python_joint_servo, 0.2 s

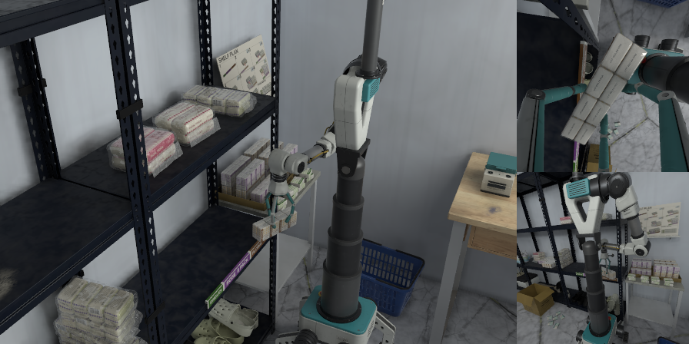R joints 19 21 -79 113 22 -94 -76, 292 29 788, 3 1 -100, -92 39 -2, 66, tips 0 -39 200, 33 22 200, -33 22 200. Torso joints 533. Base. Camera -516 1806 2117, 39 -78 -49, -89 -45 0
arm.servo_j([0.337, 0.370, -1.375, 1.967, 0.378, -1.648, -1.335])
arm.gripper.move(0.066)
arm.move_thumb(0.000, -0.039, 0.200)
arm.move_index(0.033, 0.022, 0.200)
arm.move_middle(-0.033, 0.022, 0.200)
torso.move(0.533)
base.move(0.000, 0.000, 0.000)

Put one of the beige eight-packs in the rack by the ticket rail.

arm.servo_j([0.496, 0.320, -1.400, 1.746, 0.527, -1.494, -1.693])
arm.gripper.move(0.051)
arm.move_thumb(0.000, -0.014, 0.194)
arm.move_index(0.021, 0.004, 0.195)
arm.move_middle(-0.021, 0.004, 0.195)
